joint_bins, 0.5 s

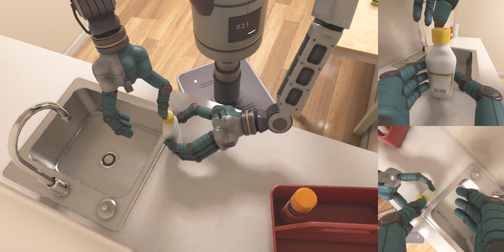R joints 96 20 70 122 -50 32 93, 538 -532 246, 33 1 -94, 1 -100 -1, 87, tips 0 -60 232, 37 56 234, 0 56 234, -37 56 234. L joints -14 84 7 76 66 58 -58, 546 -451 89, -35 -91 -23, -93 36 0, 73, tips 0 51 231, 37 -50 235, 0 -50 235, -37 -49 235. Torso joints 240. Camera 1038 -497 968, -49 10 -86, 35 93 -10

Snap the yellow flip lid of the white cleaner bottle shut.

122 130 120 128 123 125 131 111 128 128 128 128 128 128 128 128 128 128 128 128 128 128 128 127 128 128 129 74 128 128 128 128 128 128 128 128 128 128 128 128 128
